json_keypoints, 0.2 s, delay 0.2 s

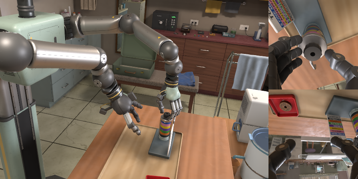R 602 -82 226, 54 19 -82, -34 94 0, 62, tips 0 -41 145, 23 103 129, 0 39 147, -23 102 129. L 673 147 169, 0 0 -100, -91 41 0, 39, tips 0 29 145, 23 -27 147, 0 -27 146, -23 -27 147. Base. Camera 830 -825 760, -29 85 -44, 94 35 6
{"right": {"points": [537.3, -104.9, 324.5, 615.6, -120.8, 226.1, 587.8, -43.4, 225.8], "thumb": [0.0, -40.9, 144.8], "index": [23.0, 102.7, 129.0], "middle": [0.0, 39.0, 146.6], "ring": [-23.0, 102.3, 129.5]}, "left": {"points": [673.0, 147.3, 289.2, 646.1, 159.6, 169.2, 699.8, 135.3, 169.2], "thumb": [0.0, 29.4, 144.8], "index": [23.0, -27.0, 146.5], "middle": [0.0, -27.2, 146.2], "ring": [-23.0, -27.0, 146.7]}, "base": [0.0, 0.0, 0.000]}

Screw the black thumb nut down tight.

{"right": {"points": [537.5, -105.0, 324.5, 616.0, -121.1, 226.0, 587.9, -43.1, 225.7], "thumb": [0.0, -41.2, 144.8], "index": [23.0, 102.6, 129.1], "middle": [0.0, 39.3, 146.6], "ring": [-23.0, 102.4, 129.8]}, "left": {"points": [673.0, 147.3, 288.7, 645.8, 135.4, 168.7, 700.0, 158.7, 168.6], "thumb": [0.0, 30.0, 145.0], "index": [23.0, -26.9, 146.5], "middle": [0.0, -27.3, 146.1], "ring": [-23.0, -26.8, 146.8]}, "base": [0.1, 0.0, 0.000]}
